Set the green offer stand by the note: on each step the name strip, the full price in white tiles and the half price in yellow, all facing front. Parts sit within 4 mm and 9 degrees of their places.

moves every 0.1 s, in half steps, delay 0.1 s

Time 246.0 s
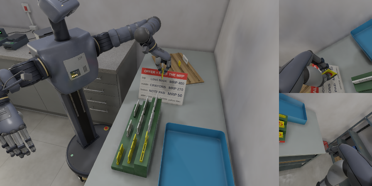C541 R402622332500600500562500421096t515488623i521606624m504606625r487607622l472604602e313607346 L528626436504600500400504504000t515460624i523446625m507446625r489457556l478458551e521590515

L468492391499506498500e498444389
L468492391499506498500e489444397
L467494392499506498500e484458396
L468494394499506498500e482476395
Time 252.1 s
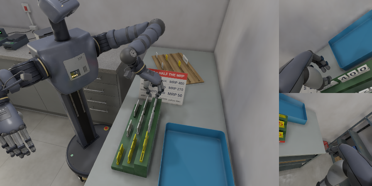C541 R402622332500600500562500421096t515488623i521606624m504606625r487607622l472604602e313607346 L516635403506600498402506517015t515468624i524438626m507438626r490460566l479461559e522583479

L526506612501494502500e503514615
L526506612501494502500
L526508612501494502500
L526508612503494500500
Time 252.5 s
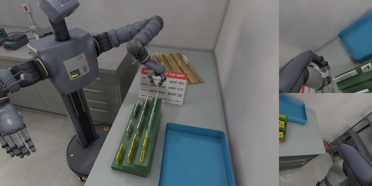C541 R402622332500600500562500421096t515488623i521606624m504606625r487607622l472604602e313607346 L521635427505600498401505512015t515468624i524438626m507438626r490460566l479461559e523586504

L526510612503494500500
L524510610501492502500
L524510610501492502500
L524512610501494502500
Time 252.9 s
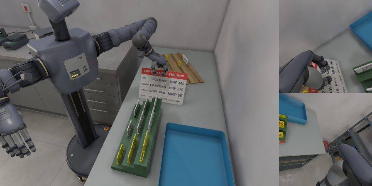C541 R402622332500600500562500421096t515488623i521606624m504606625r487607622l472604602e313607346 L527638451505600499400505507015t515468624i524438626m507438626r490460566l479461559e516596530

L526514612500494500500
L524516610500494500500
L524516610503494500500e407566578
L526518609501494502500
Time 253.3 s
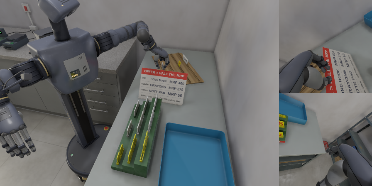C541 R402622332500600500562500421096t515488623i521606624m504606625r487607622l472604602e313607346 L532641475504600499400504503015t515468624i524438626m507438626r490460566l479461559e499609553

L526520609500494500500
L524522610500494500500
L523520609500494500500e406546532
L525522607500494500500e414540522
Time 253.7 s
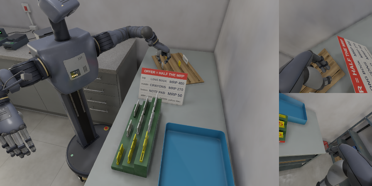C541 R402622332500600500562500421096t515488623i521606624m504606625r487607622l472604602e313607346 L537645498503600499400503499015t515468624i524438626m507438626r490460566l479461559e477621565

L526524609502494499500e423532515
L526526609503492500500e429528512
L525526607e440524506
L525528607500494500500e450516503
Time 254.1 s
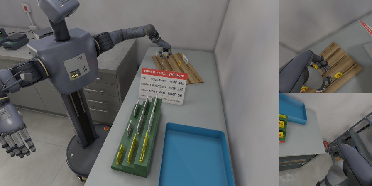C541 R402622332500600500562500421096t515488623i521606624m504606625r487607622l472604602e313607346 L543650521503600500400503494015t515468624i524438626m507438626r490460566l479461559e461629569

L525530607500492500500e459512503
L523532606500492500500e469510500
L525534604500494500500e480510498
L525534604500494500500e486508499
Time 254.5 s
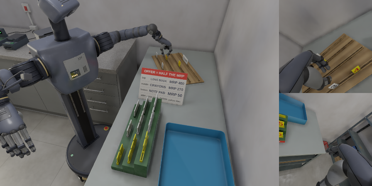C541 R402622332500600500562500421096t515488623i521606624m504606625r487607622l472604602e313607346 L548657544502600500401502490015t515468624i524438626m507438626r490460566l479461559e452632570

L523534606502494499500e496506498
L523534606502494499500e502504499
L523536606502494499500e510500499
L524538603500494500500e519502497
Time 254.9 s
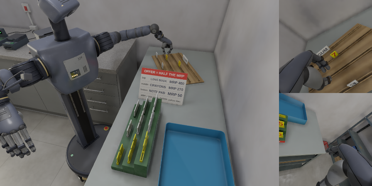C541 R402622332500600500562500421096t515488623i521606624m504606625r487607622l472604602e313607346 L553664566502600500401502486015t515468624i524438626m507438626r490460566l479461559e450633569

L524538597501494502500e526502497
L520540577
L512540552502498499500
L505526525
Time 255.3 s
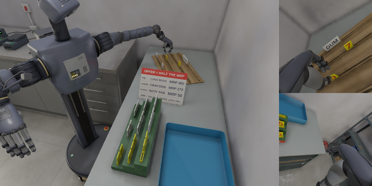C541 R402622332500600500562500421096t515488623i521606624m504606625r487607622l472604602e313607346 L558673585501600500402501483015t515468624i524438626m507438626r490460566l479461559e455634569

L501508507502498499500
hold
hold
L502520499
